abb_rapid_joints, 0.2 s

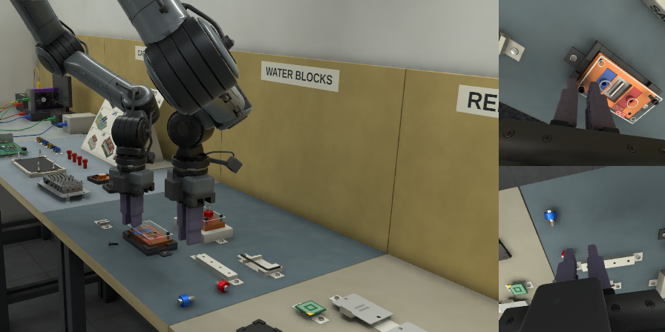R joints 8 48 -50 112 -72 -52 -54, 246 -236 112, -1 0 -100, 0 100 0, 18. L joints 33 21 -85 88 -62 -50 -15, 269 56 49, 0 0 -100, 41 -91 0, 16. Torso joints 645. Base. Camera -278 -1084 505, 59 76 -25, 79 -61 3
T_ROB_R: MoveAbsJ [8.1,48.2,-50.3,111.7,-71.8,-52.0,-54.3], vmax, fine, tool0;
T_ROB_R: g_MoveTo 18.3;
T_ROB_L: MoveAbsJ [32.7,21.4,-85.2,87.5,-62.4,-50.2,-15.5], vmax, fine, tool0;
T_ROB_L: g_MoveTo 16.0;
Set_torso [645.4];
Set_base [0.0,0.0,0.0];

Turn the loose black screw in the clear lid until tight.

T_ROB_L: MoveAbsJ [26.1,21.4,-76.1,87.4,-63.4,-55.4,7.1], vmax, fine, tool0;
T_ROB_L: g_MoveTo 16.6;
Set_base [0.0,0.1,0.0];
